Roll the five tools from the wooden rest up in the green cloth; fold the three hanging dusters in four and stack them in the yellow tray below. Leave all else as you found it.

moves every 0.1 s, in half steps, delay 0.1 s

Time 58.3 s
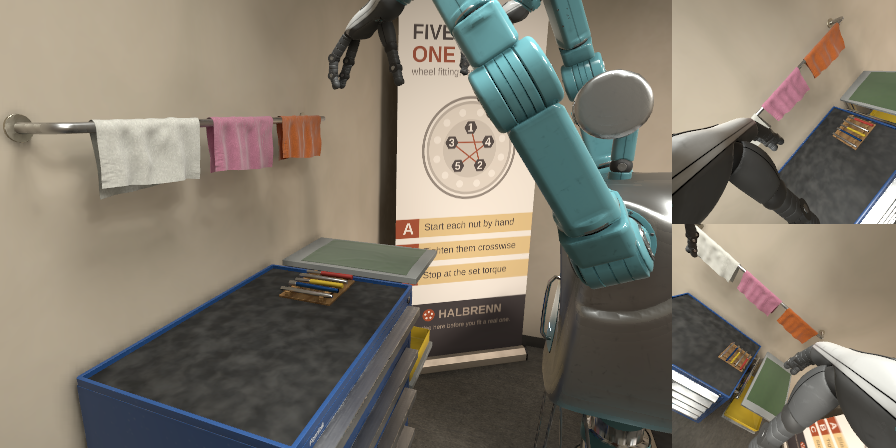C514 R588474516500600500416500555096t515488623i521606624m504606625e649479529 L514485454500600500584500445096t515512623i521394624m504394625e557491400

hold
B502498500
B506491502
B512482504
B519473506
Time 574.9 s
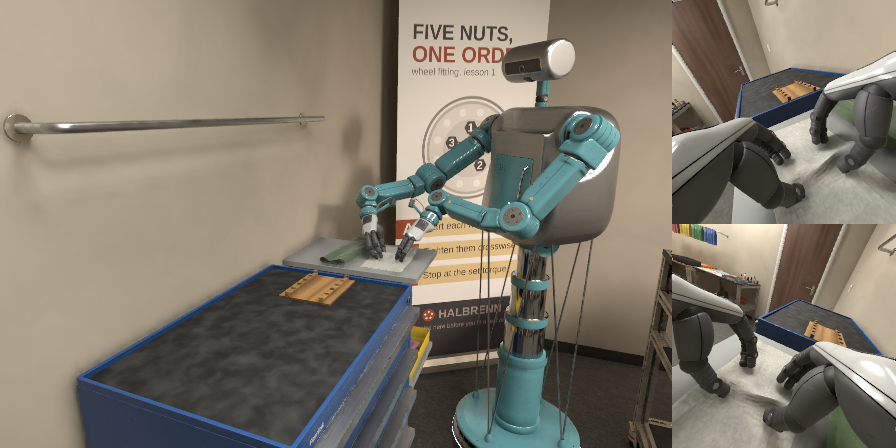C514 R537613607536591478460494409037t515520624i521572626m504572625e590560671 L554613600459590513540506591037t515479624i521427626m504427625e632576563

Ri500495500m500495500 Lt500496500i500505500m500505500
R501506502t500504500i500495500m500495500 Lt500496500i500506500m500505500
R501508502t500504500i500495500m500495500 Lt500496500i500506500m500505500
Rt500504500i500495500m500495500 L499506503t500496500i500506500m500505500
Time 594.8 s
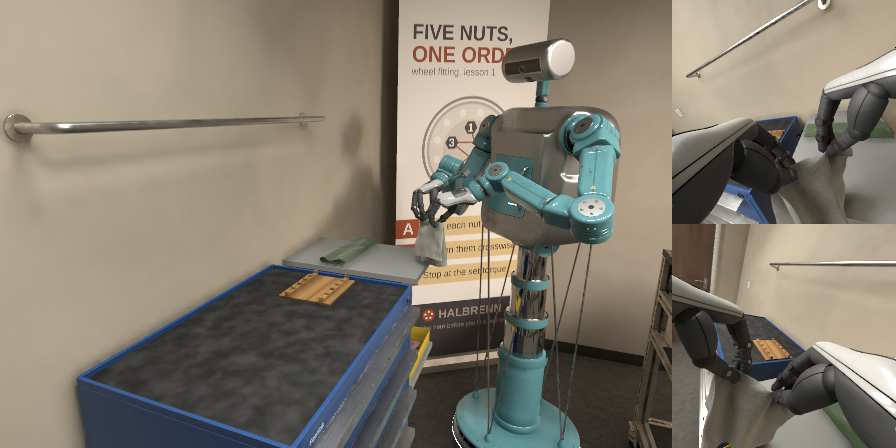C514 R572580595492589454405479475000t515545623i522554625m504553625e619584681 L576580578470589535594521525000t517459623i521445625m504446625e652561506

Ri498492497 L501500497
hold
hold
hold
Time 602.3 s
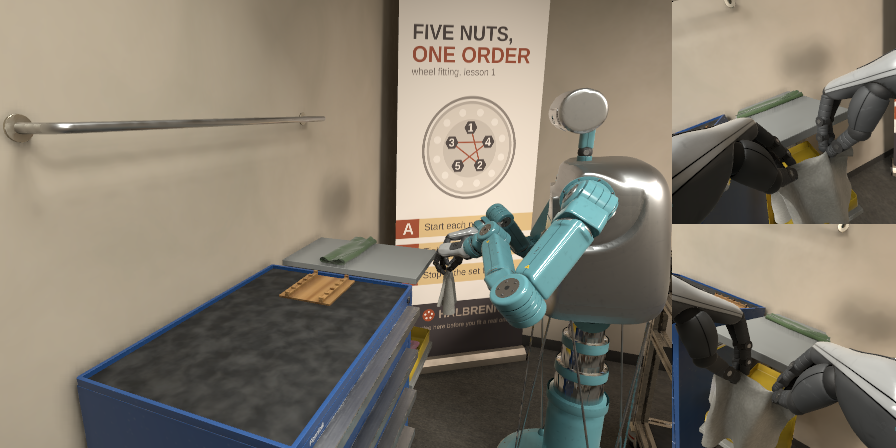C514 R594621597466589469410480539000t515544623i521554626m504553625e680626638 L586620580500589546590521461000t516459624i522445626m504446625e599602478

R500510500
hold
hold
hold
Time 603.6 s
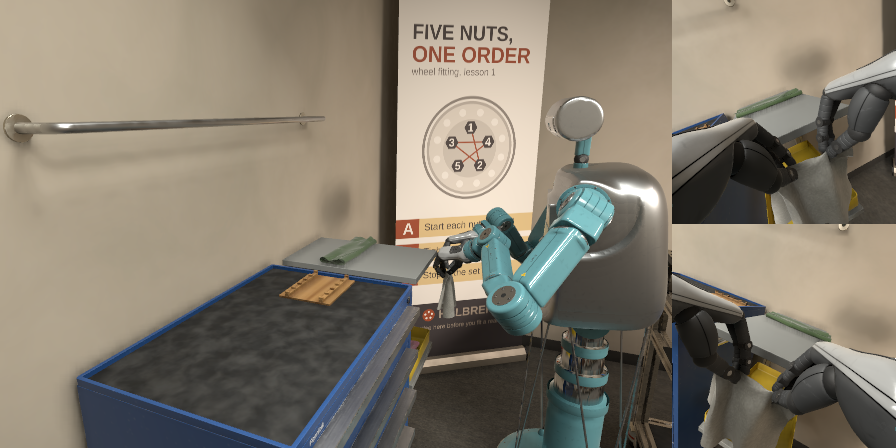C514 R594622597466589469410479539000t515544623i521554626m504553625e680629638 L586622580499589546590521461000t516459624i522445626m504446625e598605478

R501508502e500496515 L500508500
R501514502e506498513 L501514502
R499520503 L501520502
R499528503501500502500 L499528503501500502500
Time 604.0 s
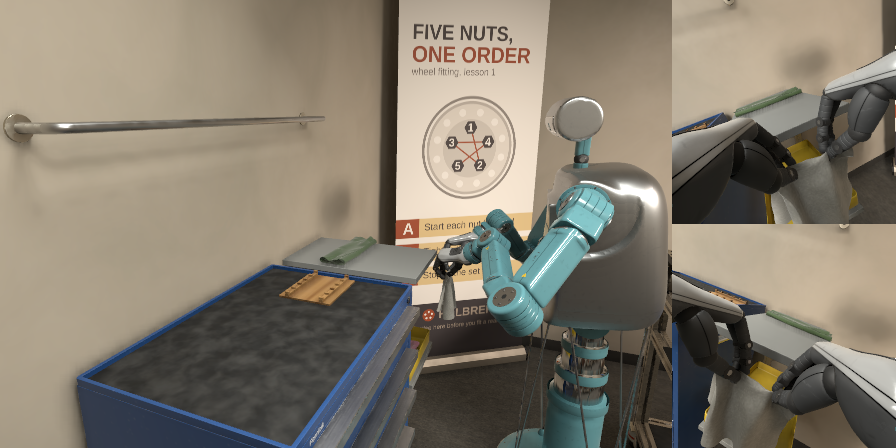C514 R594625597466589469410479539000t515544623i521554626m504553625e681628640 L587624581499589546589521461000t516459624i522445626m504446625e599606478

R500534504 L497534503
R501538506501502502500 L500540504501502502500
R501542506501502502500 L500544504
R502542504 L500542504501500502500t500488496i498510496
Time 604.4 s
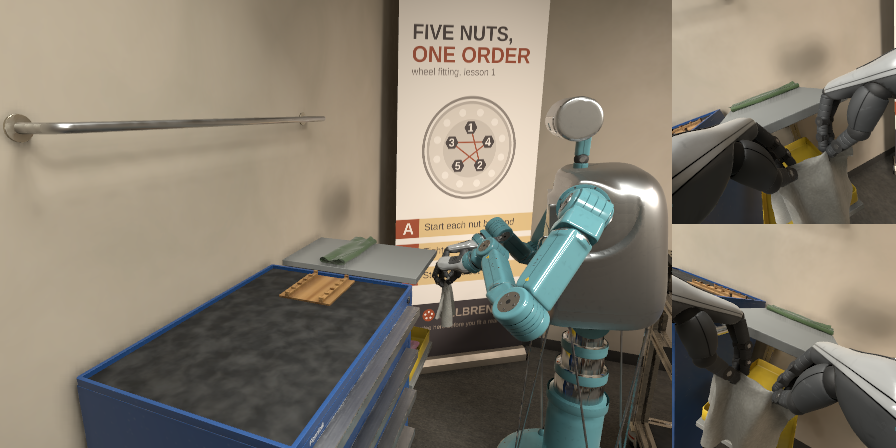C514 R593632598464588470411478540000t515544623i521554626m504553625e686629641 L586633582498588547589523460000t516459624i522445626m504446625e602609477

R500538504501500502500 L498536505t500489497i499509497
R500530504 L499530503501500502500
R499524503501502502500 L498524501
R501516502 L500516500t500489496i499510496m501506498
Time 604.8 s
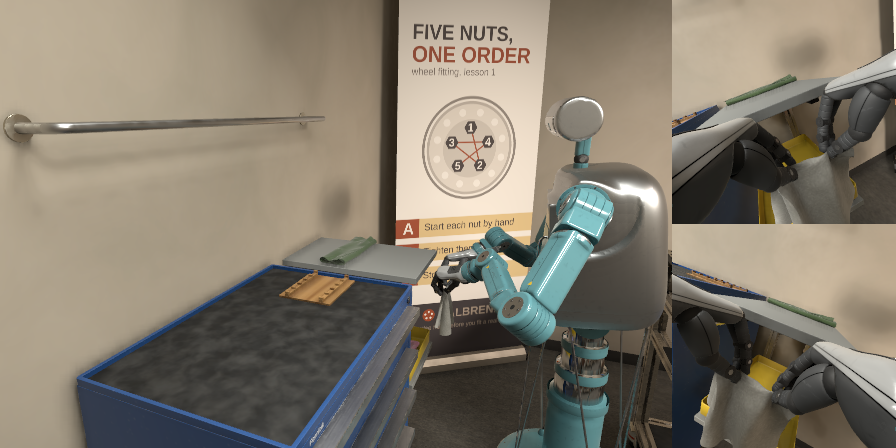C514 R593639599463588470411476540000t515544623i521554626m504553625e691630641 L586639583497588547589524460000t516458624i522445626m503446626e605611477

R501510502 L498510501
hold
L500502500i498510496
R500500500
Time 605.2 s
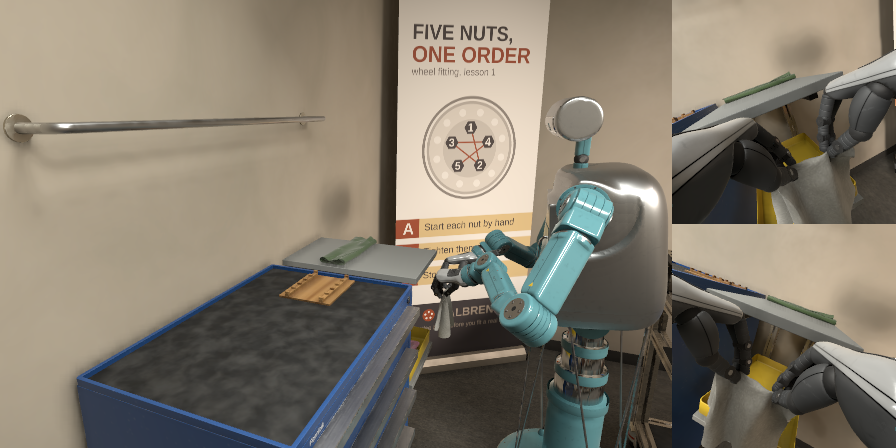C514 R593640599463588471412476540000t515544623i521554626m504553625e691630641 L586641583497588547589524460000t516459624i522445626m504446626e606611477

Lm500506497
hold
R500504500 L500502500
R500516500e512524473 L500516500e527538501
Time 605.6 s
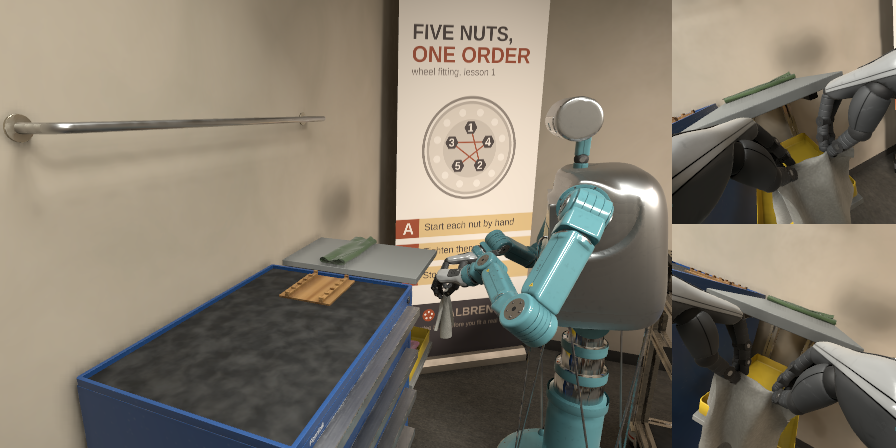C514 R593641599463588471412476540000t515544623i521554626m504553625e691630640 L586641583497588547589524460000t516459624i521445626m504446626e606611477

R500534500e522550446 L500534500e553576505
R500548500e526562436 L500548500e563594509
R498552501500500500500e525558438 L498552501500500500500e565590512
R500550500e521552444 L500552500e561582514
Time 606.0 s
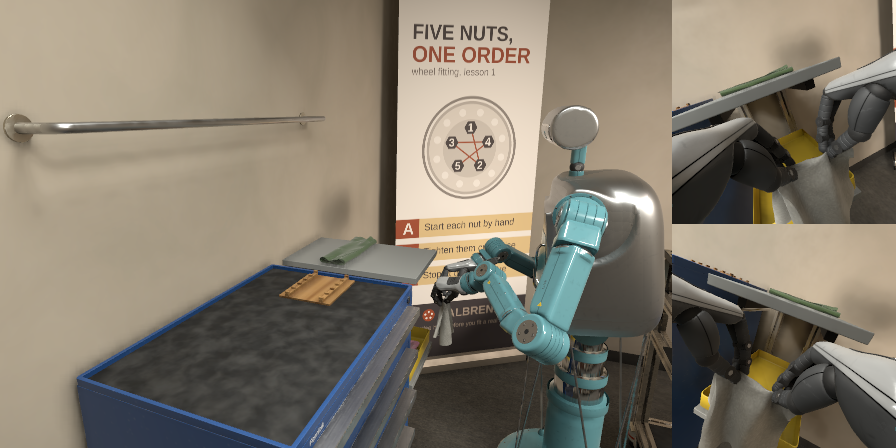C514 R593650599463588470411477540000t515544623i521554626m504553625e696641629 L586650583498588547589523460000t516459624i521445626m504446626e618629479

R500544500e516548449 L500546500e558576517
R500534500e510544449 L500532500e554570522
R500516500501500502500e506532451 L500516500501500502500e548558524
Re505514467 Le534530517
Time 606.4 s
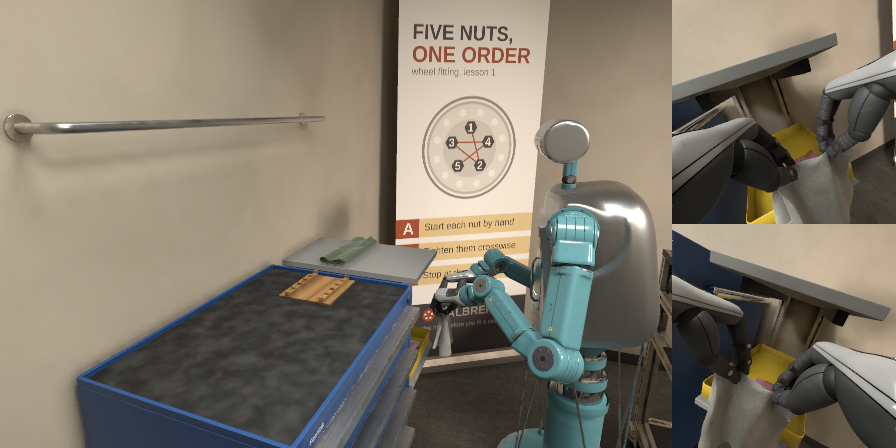C514 R593657599463588470411476540000t515544623i521554626m504553625e699650618 L586657583498588547588524460000t516459624i521445626m504446626e629643483

hold
hold
L500502500
hold
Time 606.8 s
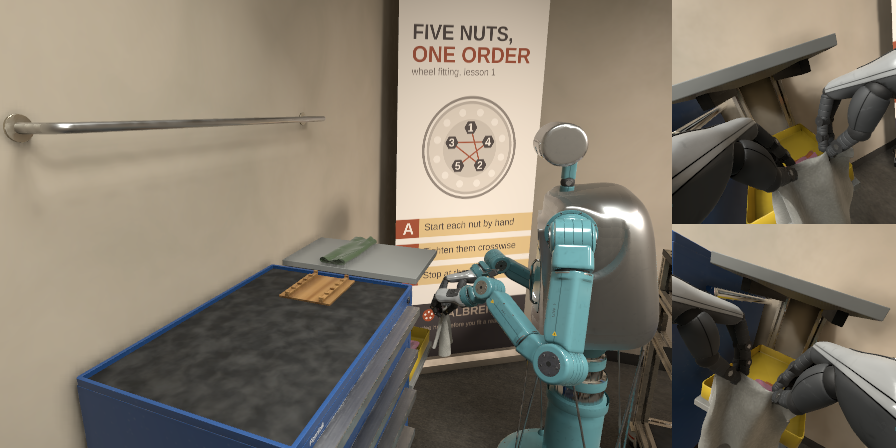C514 R593657599463588470412476540000t515544623i521554626m504553625e699650616 L586657583497588548588524460000t516459624i521445626m504446626e631644484

hold
R499502503 L498500501
R494502505501500502500e494502520 L493500503501500502500
R488502508502500504500e489502529 L488502508502500504500
R483502512502500505500e486502533 L483502510502500505500
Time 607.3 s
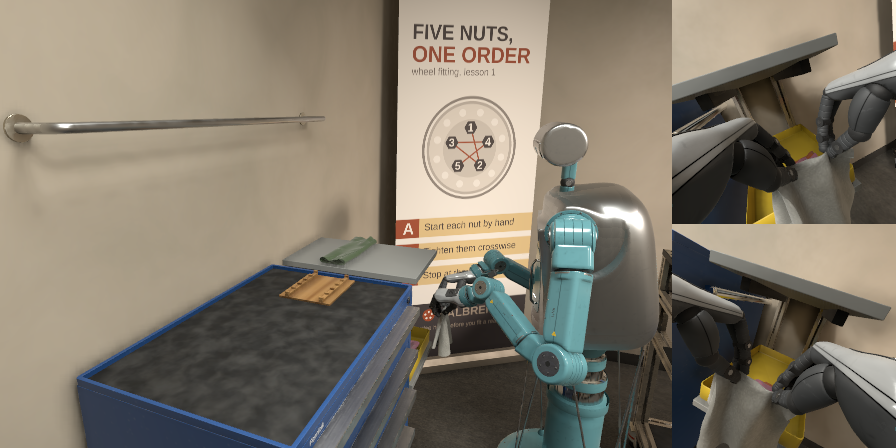C514 R592657600461588471412474540000t515544623i521554626m504553625e698651620 L585657584496588548588526460000t516459624i521445626m504446626e630644484

R478502514502500505500e482500539 L478502514502500505500
R473502519503500507500e479498547 L472502517503500507500
R470504520504500509500e477496550 L469504518504500509500
R466506522504500509500e477494550 L465504520505500511500
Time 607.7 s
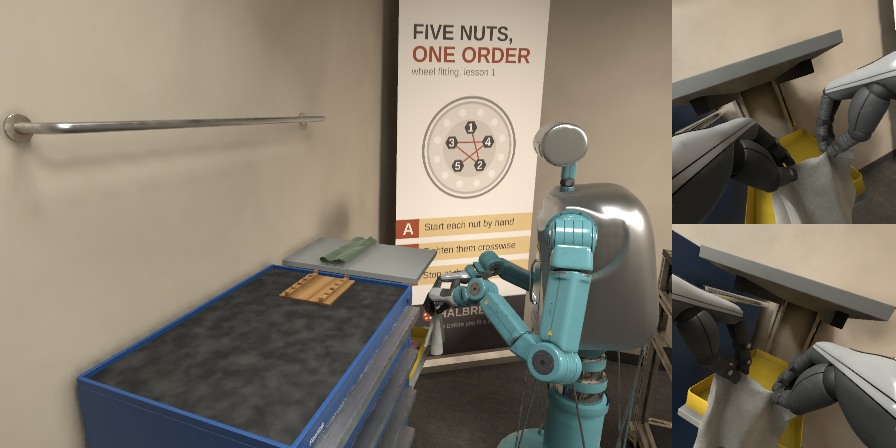C514 R586658604457586473413469539000t515544623i521554626m504553625e693650629 L579658587492586550587531461000t516459624i521445626m504447626e628645487

R464506523504500509500t501511496i499490496m500497499e474492549 L463504521504500509500t501487495i500511496
R464506523504500509500t502514494i499489495m500496498e475490542 L463504521504500509500
R463506521504500509500t502517493i499487495m500495498e477492528 L463506519504500509500t501484494i499513495m501507496
R463504521504500509500t503519491i499485493m500495497e480496514 L463506519504500509500t501482492i498515494m501508496
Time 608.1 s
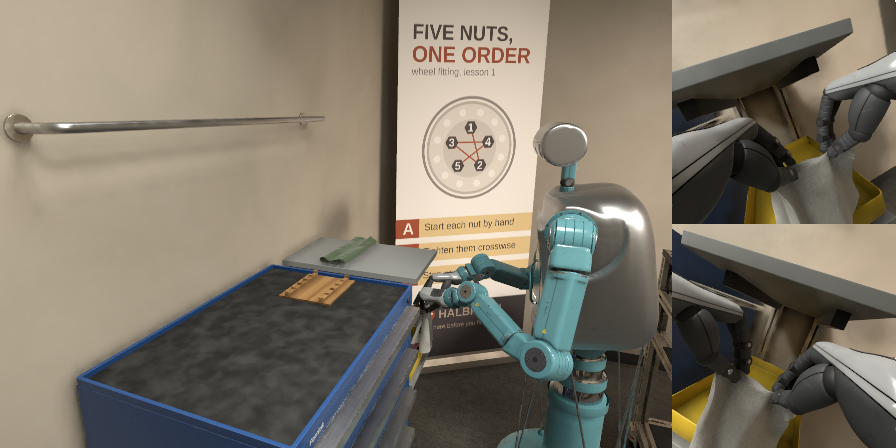C514 R578659608451584476416462538000t515544623i521554625m504553624e688648637 L571659592486584553584538462000t516459624i522445626m504447626e625645491

R463506519504500509500t503522490i499484493m500494497e479498507 L462506517504500509500t501479491i498516493m501509495
R461506520504500509500t503524488i498482491m501493496 L460506518504500509500t502477489i499518492
R460506518503500507500i497483492 L459506516503500507500t502474488i499520491m501510495
R460506518503500507500 L461506515503500507500
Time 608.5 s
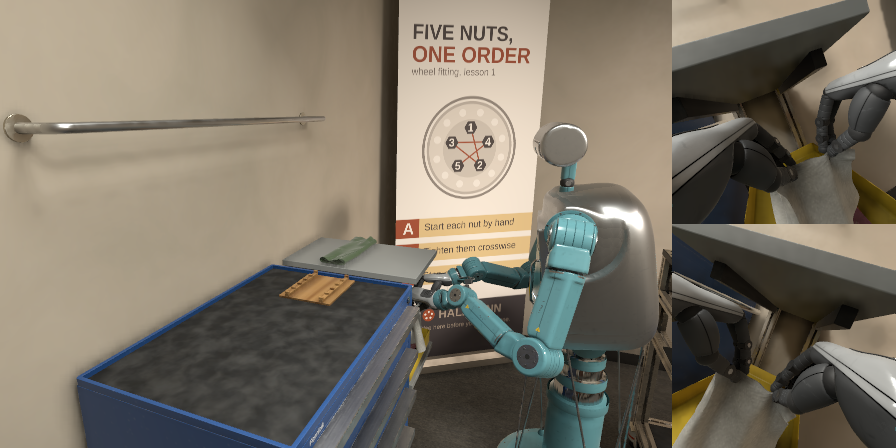C514 R570660613446582478418456537000t516545623i525551625m505553624e683648638 L562660596481581555582544463000t518458624i524446626m504447626e621645495

R462508517502500505500i494486493m500493497 L462508517503500507500i496519491
R463506519502502505500t502520490i493491495m500494497 L462506517502500505500t500482492i496514494m500508496
R463506519502502505500t503522489i495488494m500493497 L462506517502498505500t500485494i497513495m499507496
R461508520502500505500i500484492 L458506514502498505500t501483493i500516494m499507496
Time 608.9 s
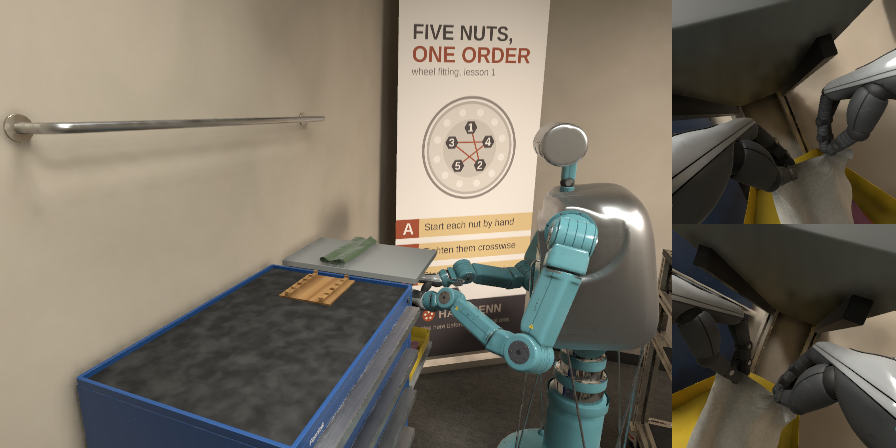C514 R561661616443580480420452536000t513547622i522551624m504555625e677647638 L554661600477579556580548464000t517458624i520444626m505447626e618645500

R461506520502500505500i498485493 L459506516502500505500t501480491i500517493m500508496
R463506519502500505500t504517492i497490495m500492496 L461506515502500505500t502477490i499519492m501509496
R464506516502500505500t505520490i498488494 L464506516t502474488i498520491m501510495
R464506516t505521490i498486494m500491496 L464504516502500504500
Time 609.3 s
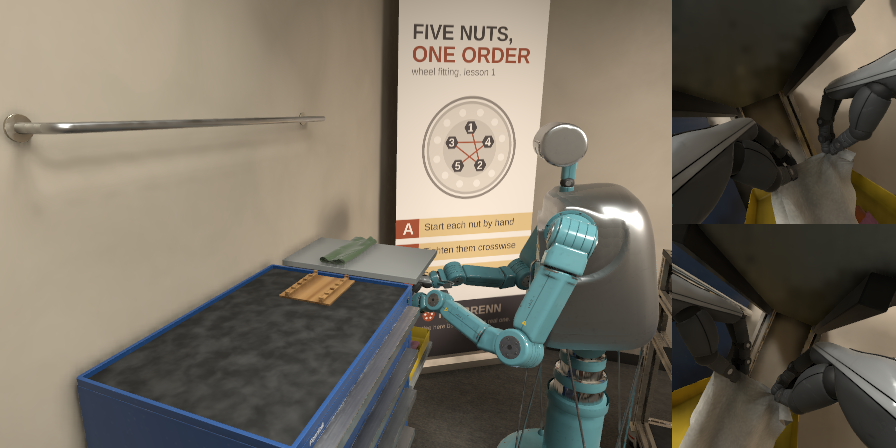C514 R553663620440578481422448535000t513547622i521550624m504555625e672645638 L545662604475578558578552465000t516458624i520445626m504448626e614644505

R464504518502500504500 L465504514502500504500
R466506517502500504500i499486493 L465504514502500504500t503474488
R468504517502502504500i499486493 L466504513502500504500
R468502517m501490495 L468504512502500504500
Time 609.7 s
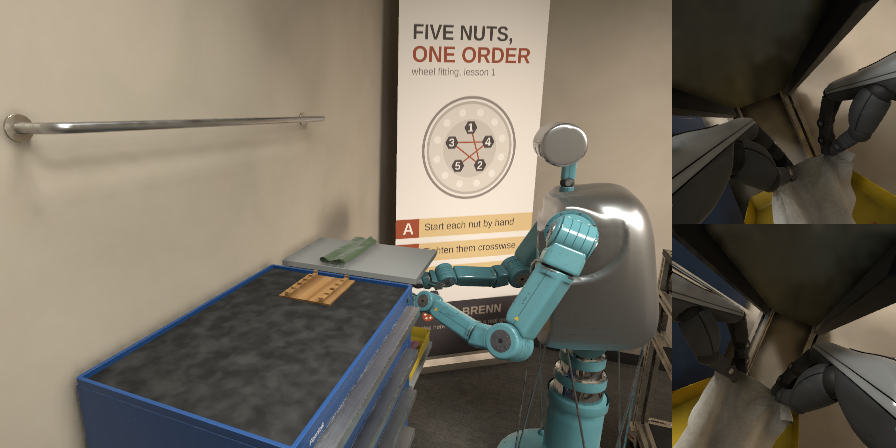C514 R545664623438576482423446535000t513547622i523548624m503555626e665643638 L538663607473576559577554465000t515458624i516445626m504449625e609642509

R470502516501500502500t505521490 L468502512502500504500
R470504516502500504500 L468502512
R473504514 L470502511501500502500
R477502513 L474502510
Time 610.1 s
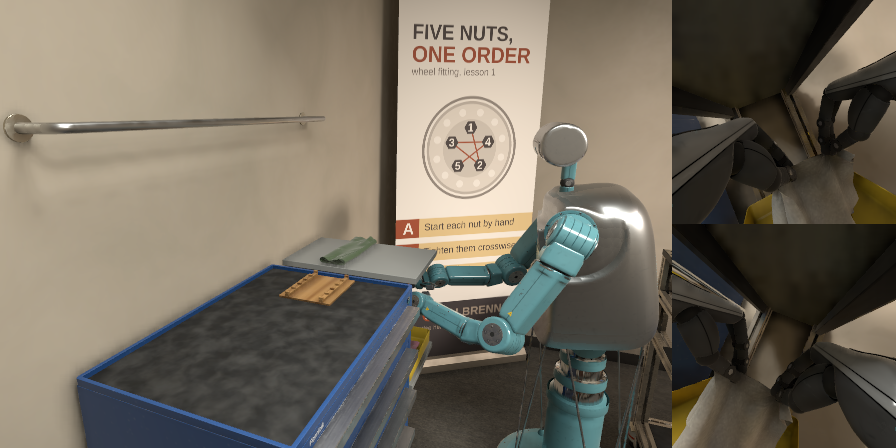C514 R539664626436575482425444534000t512548622i522548624m503555626e660640637 L531664610472575560576556466000t515458624i516445626m504449625e605640514

R481502511501500502500 L479502507499498503500
R484502509 L485502505
R490502507 L490502502501500502500
R494500505 L492500501
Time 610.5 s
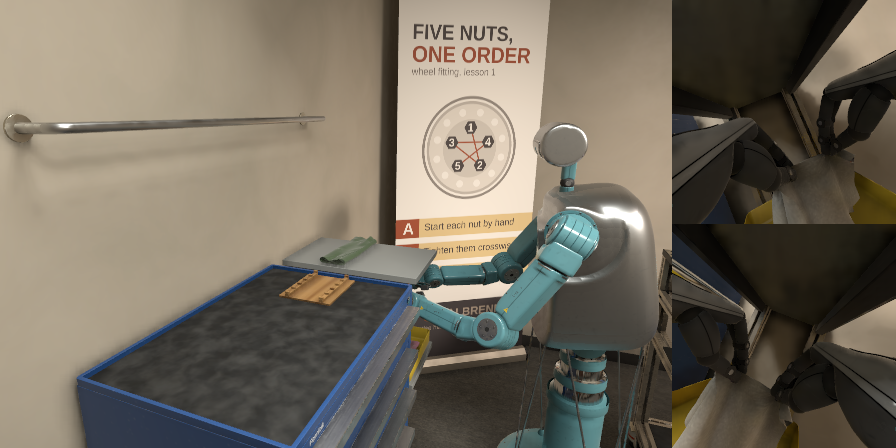C514 R535664628436575482425443534000t512548622i522548624m503555626e656639637 L528664612470575560575557466000t515458624i516445626m504449625e604639517

R497500503
hold
hold
hold
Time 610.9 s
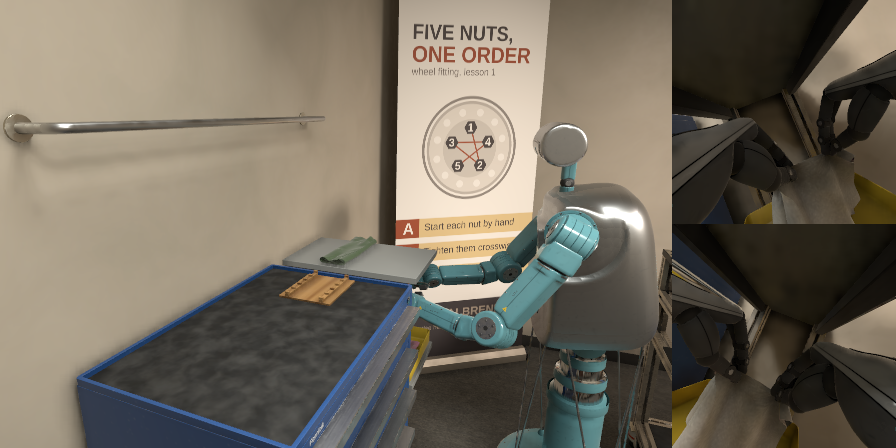C514 R535664628436574482425443534000t512548622i522548624m503555626e656638637 L527664612470574560575557466000t515458624i516445626m504449625e603639517

hold
hold
hold
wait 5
R501502502
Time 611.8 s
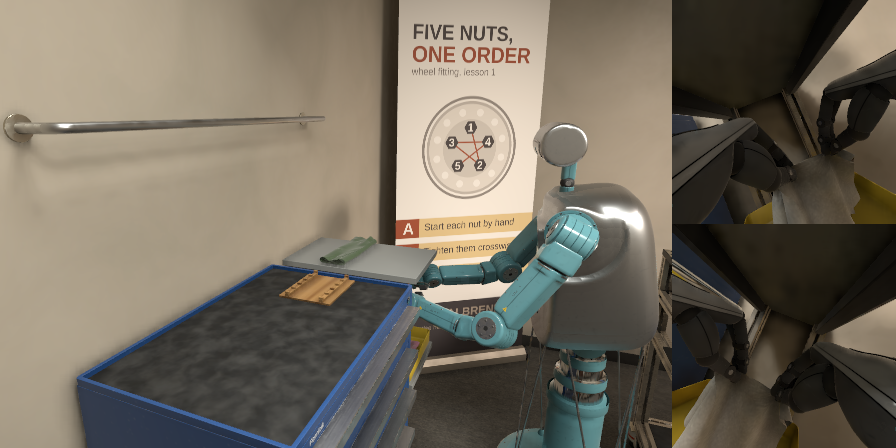C514 R535664628436575482425443534000t512548622i522548624m503555626e656638637 L527664612470574560575557466000t515458624i516445626m504449625e603639517

R501504502
R501506502497498499500
R501506502493496499500
R499508503490496498500
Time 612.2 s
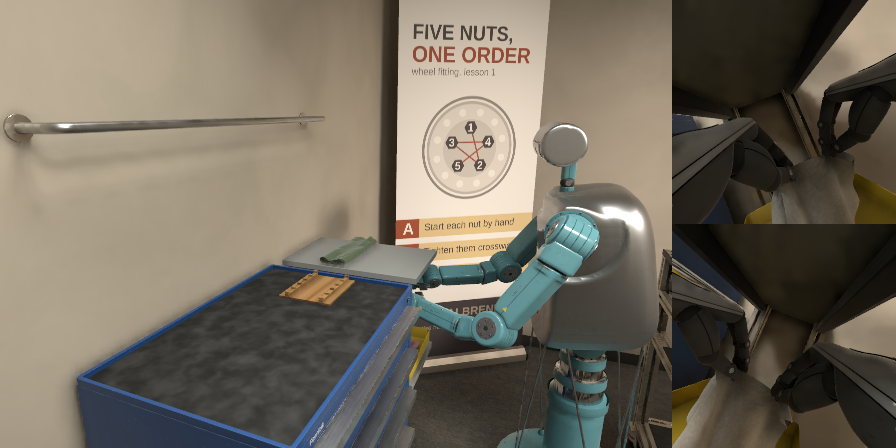C514 R535665628436574480424444534000t512548622i522548624m503555626e656638638 L527664612470574560575557466000t515458624i516445626m504449625e603639517

R498510501489494496500
R498512501488494497500
R498514501486494498500
R500514500485492496500 Lt502481492i504516494m501507497
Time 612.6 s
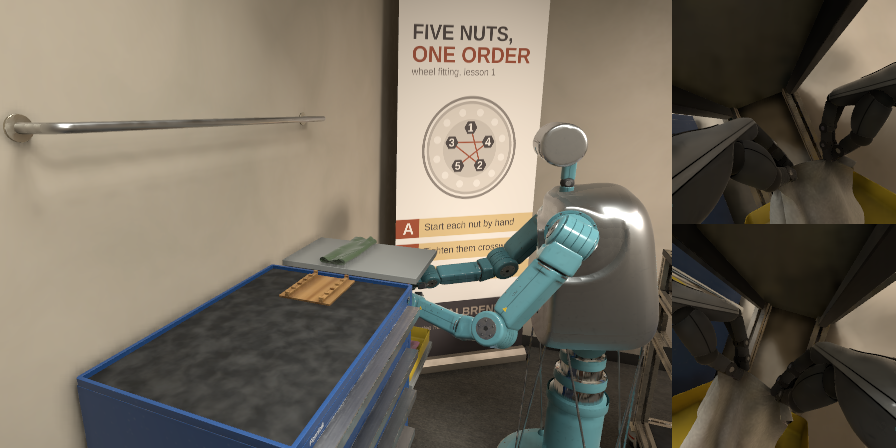C514 R534667628438573471422449536000t512548622i522548624m503556626e654635642 L527664612470574560575557466000t515458624i516445626m504449625e603639517

R500514500484492494500 Lt502479491i503517493m501507496
R497514499484494494500 Lt501486494i502513495m501505497
R497514497485494496500t505518492i498489495m502490496 Lt499488496i500511496m500504498
R497514499485494496500t505515493i498491496m502491496
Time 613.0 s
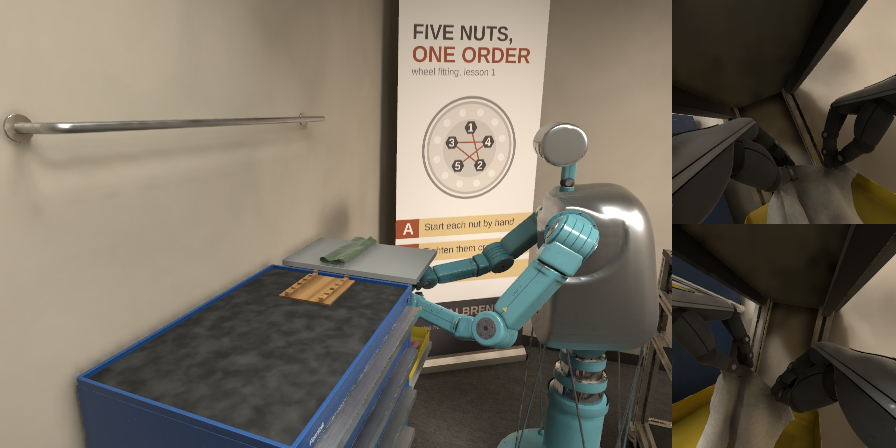C514 R534670627443571459419456537000t512548622i521549624m503556626e651631647 L527664612470574560575557466000t517459624i520445626m504448625e603639517

R497514499484494494500t505517492i498489495
R497512499487494495500t505515493i499490495
R498510501489496496500t505512495i500491496m501492496
R500510500489496496500t505515494i500489495m501491496 Lt499487495
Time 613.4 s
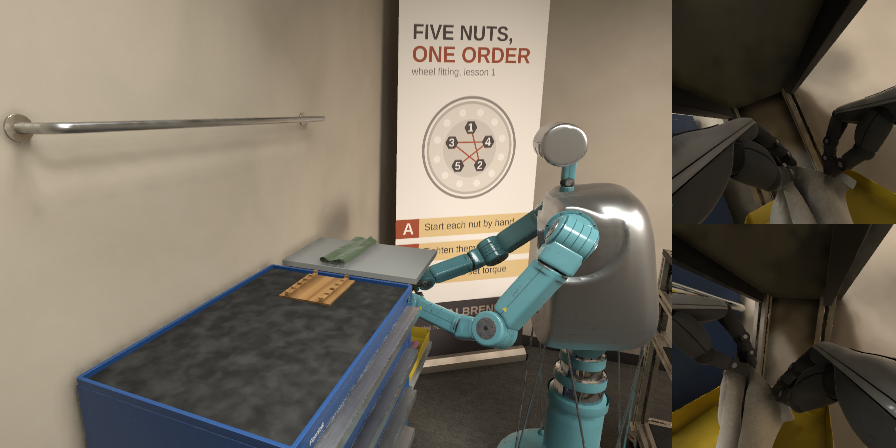C514 R534672626446568450416462538000t512548622i521550624m504556626e647626650 L527664612470574560575557466000t517459625i522445626m503448626e603639517

R499508498492498497500t504513494i499491496
R497504499495498498500t504507498i498495498m501494497
Rm501493497 Lt499486494i498512495m501505497
R501502502499500498500 Lt500483494i498513495m501506497
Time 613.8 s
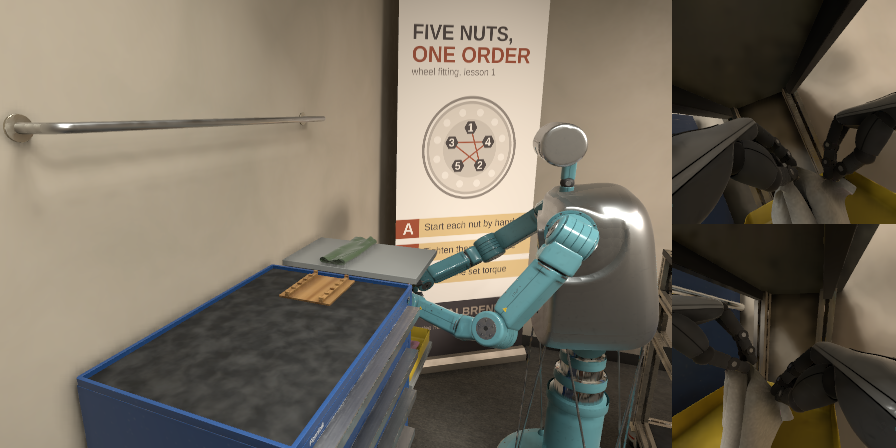C514 R533673626448567446415465539000t513548623i521551625m504556627e644623651 L527664612470574560575557466000t517459624i522445626m504448626e603639517

R503502501499500498500t504508497i499493497 Lt499486495i498512496
R500502500 Lt500483493i498513494
Rt504511495i499490496m501491496 Lt500480492i498515494m501507497
Rt504514494i499489495m501491495 Lt501477490i499517492m501508496
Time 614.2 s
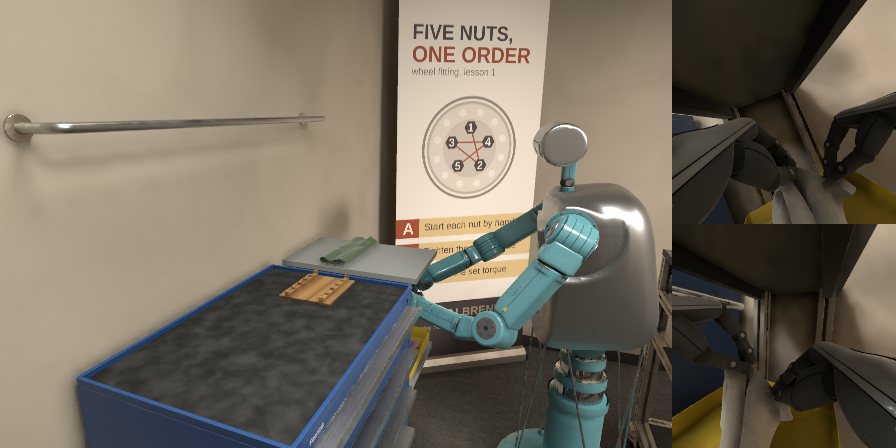C514 R533674626449567446414466539000t513548623i521551625m504556627e644623651 L527664612470574560575557466000t517459624i520445626m504448625e603639517

R501500502t505516492i498487494m501490495 Lt501480492i500515494m500507497
Rt505519491i498486493m500489494 Lt501478491i499517493m500508496
Rt505521489i498485493m500488494 Lt500480492i497515494m500507497
Rm501488494 Lt500479491i498516493m501507496
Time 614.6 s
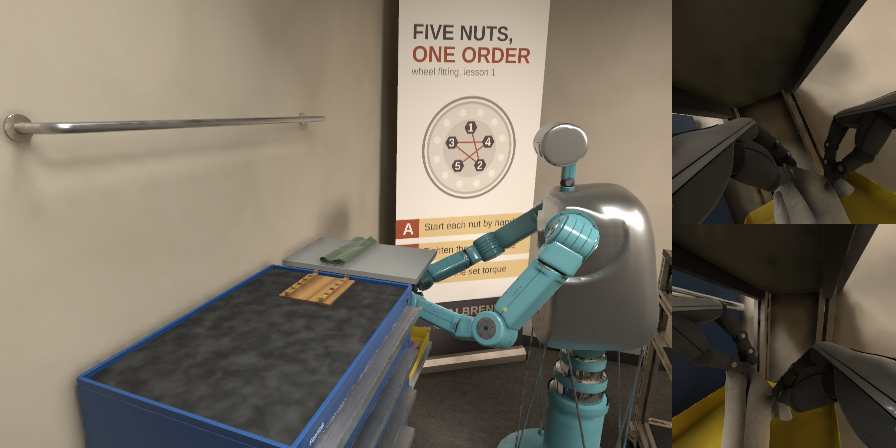C514 R533673626449567446414466539000t511548622i520549624m503556626e644623651 L527664612470574560575557466000t517459625i520446626m504449625e603639517

Lt501476489i499518492m501508496
Lt502473488i499520491m501509495
Rt506518491i498490494m501489494 Lt501476489i499518492m500508496
Rt506520490i498488494m501488494 Lt501479491i500516493m500507496
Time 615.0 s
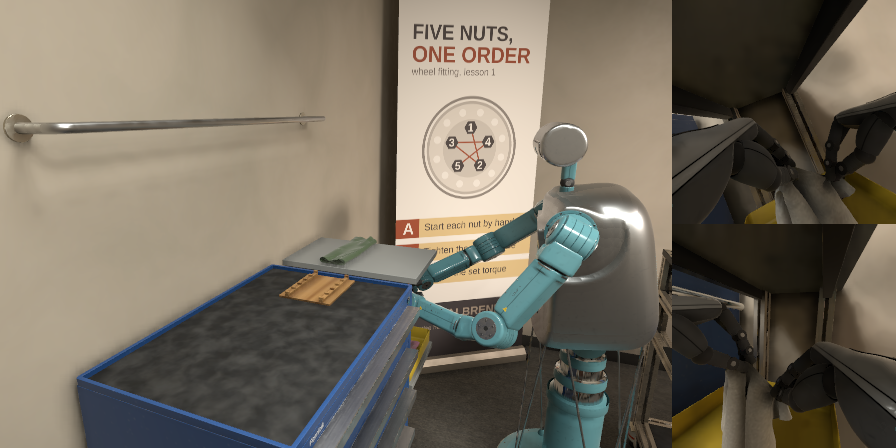C514 R533673626449567446414466539000t512549622i521547624m504557627e644623651 L527664612470574560575557466000t517459625i520446626m505449625e603639517

Lt501476489i499518492m500508496
Rt506517492i500490495m501489494 Lt501473488i499520491m500509495
Rt505509496i500496498m501491496 Lt500481492i499515494m500506497
Rt505506498i500498499m501492497 Lt500487495i501511496m500504498
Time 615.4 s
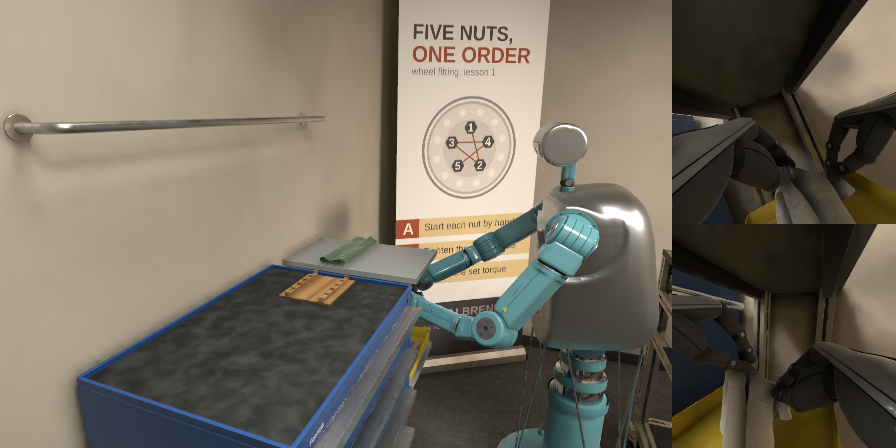C514 R533674626449567446414466539000t510549622i519547623m503557627e644623651 L527664612470574560575557466000t517459625i520446626m503449625e603639517

Lt500486495
hold
hold
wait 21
R500498500503502501500
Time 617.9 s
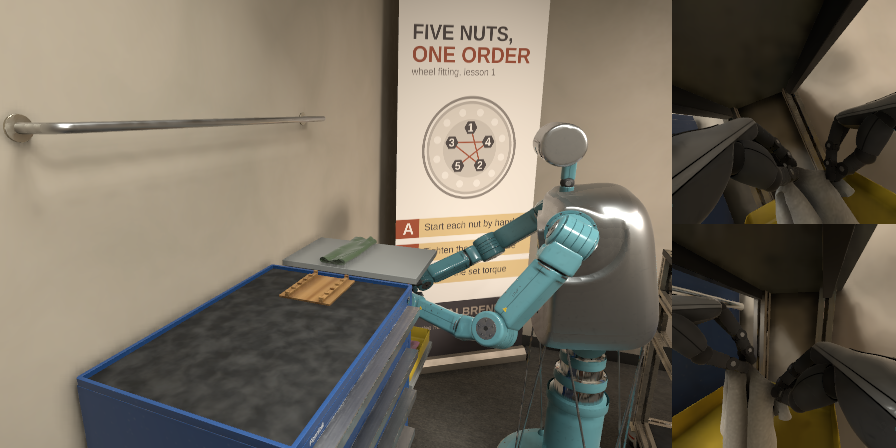C514 R533674626449567446414466539000t511548622i521547624m504557627e644623651 L527664612470574560575557466000t517460625i522446626m504449626e603639517

R502496499507502501500
R502494499510502502500
R502490499511504504500
R503488501513506505500
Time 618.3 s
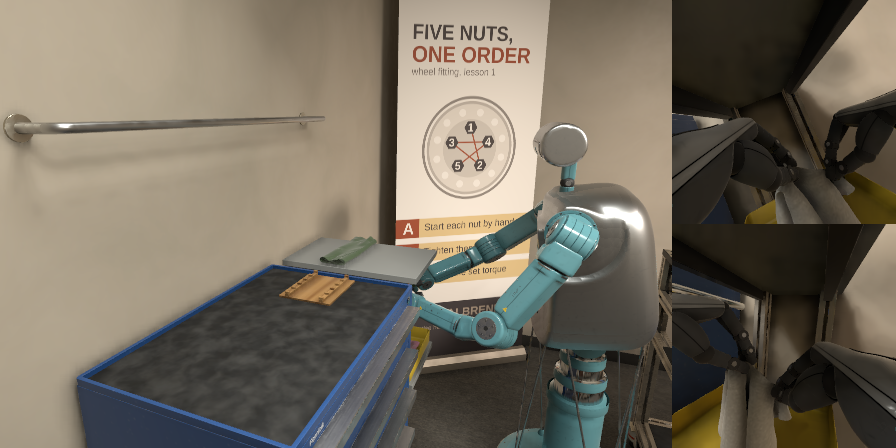C514 R534673626447569450415463538000t511548622i521547624m504557627e647626650 L527664612470574560575557466000t517460625i522446626m504449626e603639517

R503486503516506506500
R503484503518506505500
R503482503518508505500 L500498500
R503482501519508507500 L500498500501500502500
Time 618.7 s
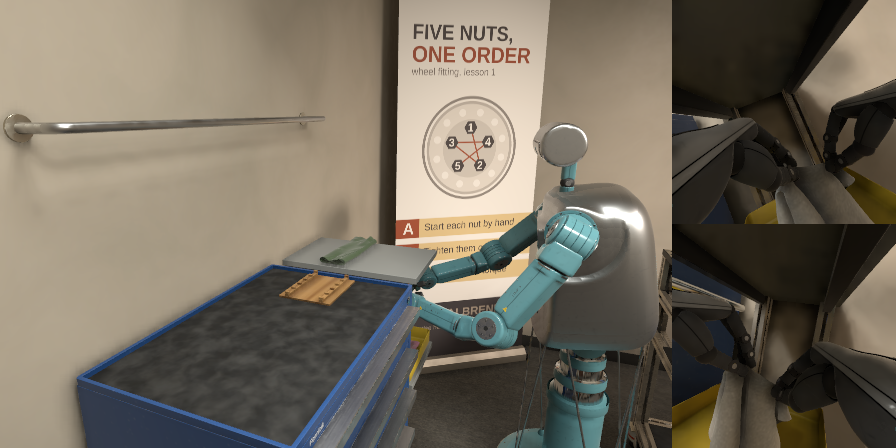C514 R534669627443572461419455537000t511548622i521547624m504557627e652632646 L527664612470574560575557466000t517460625i522446626m504449626e603639517

R503482501519508507500 L500496500
R502480499519508507500 L502494499501500502500
R505480498516508506500 L501492497
R509482496514506507500 L505494496501500502500
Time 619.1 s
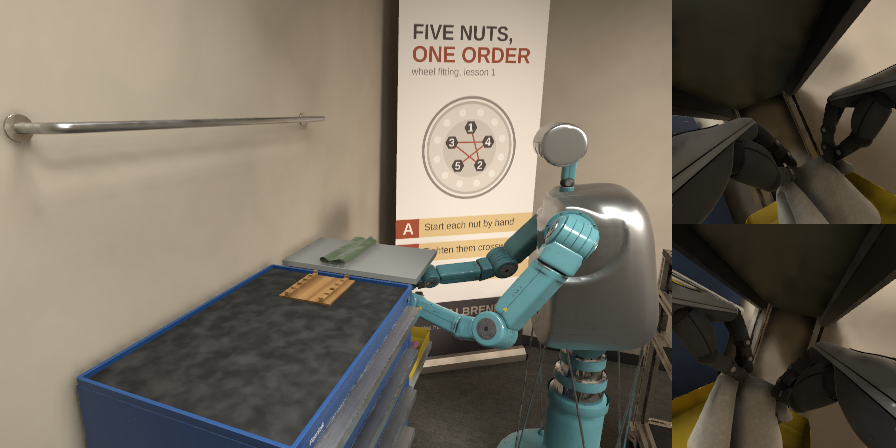C514 R535665628437573474423447535000t511548622i521547624m504557627e655637640 L528663612469574560574558466000t517460625i522446626m504449626e604639517

R511484495511506506500 L511494495
R515486493508504503500 L515494495
R522490490505504502500 L520494491
R526494490504502500500 L526496488
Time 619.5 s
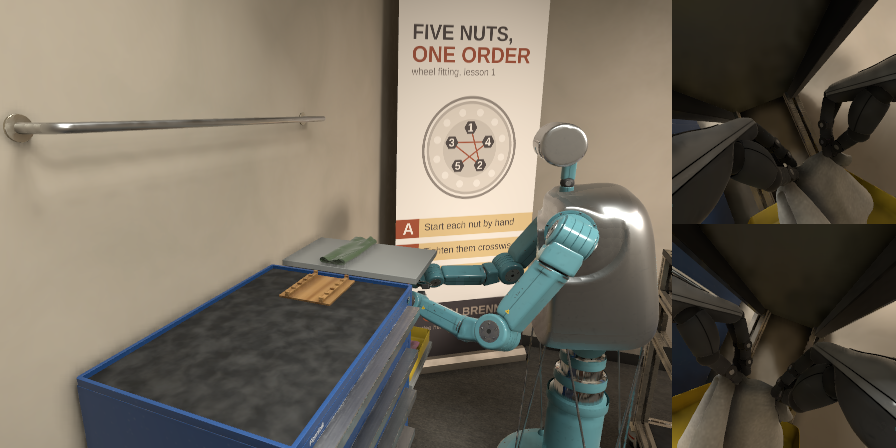C514 R537662627434573482426442533000t511548622i521547624m504557627e660641636 L530662610469573561574559467000t517460625i522446626m504449626e606641514

R529494487 L529496487499498498500
R531496486499500498500e527510506 L531498486e516508477
R533498485498500496500 L533498485498500496500e514506474
R533498485498500496500 L533498485e517506475
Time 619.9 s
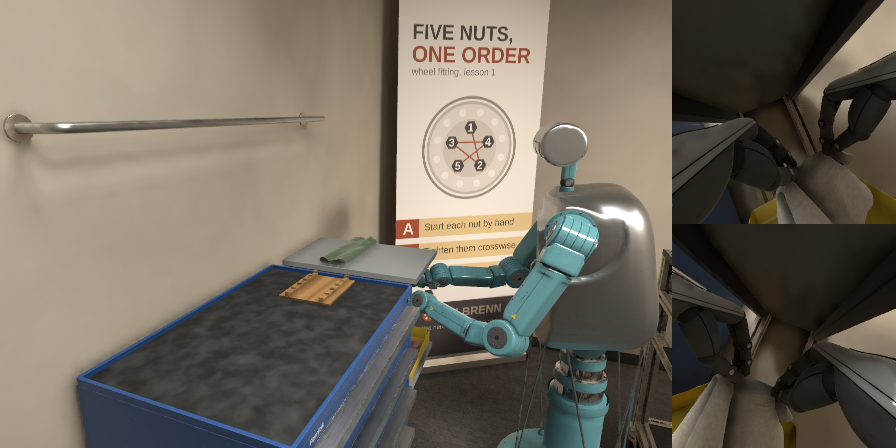C514 R544661624435574483426442534000t511548622i521547624m504557627e665643636 L536661608469574560574558467000t517460625i522446626m504449626e610643510

R535498484498500496500 L533498485498500496500e518508477
R533498485498500496500 L533498485498500496500e518508477
R533496485498500496500 L533496485498500495500e517506479
R533496485498500495500 L533496485498502495500
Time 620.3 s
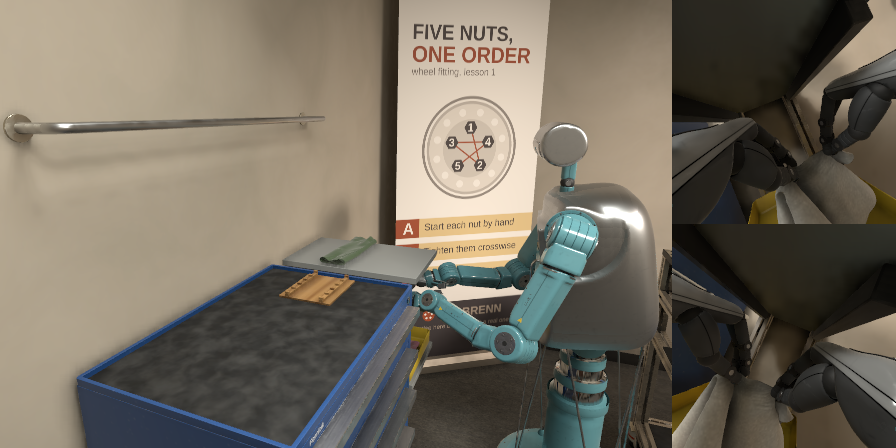C514 R551661621437575482424444534000t511548622i521547624m504557627e672646636 L543661604471575559576555466000t517460625i522446626m504449626e614644505

R533496485498500495500 L533494485498502495500
R533496485498500495500 L533496485498500495500
R533496485498500495500 L533496485498500495500
R533494485498500495500 L533496485498500495500
